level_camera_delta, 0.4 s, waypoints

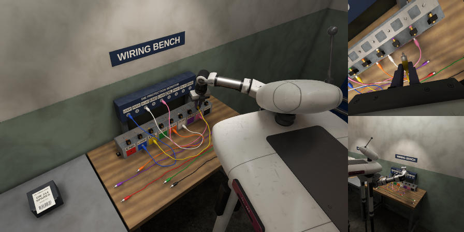R 140 816 1044, -5 99 16, 95 0 30, 13. Base. Camera 1872, 0 65 76, 100 1 0

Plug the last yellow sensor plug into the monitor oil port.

R376479513500461501487 B500500500
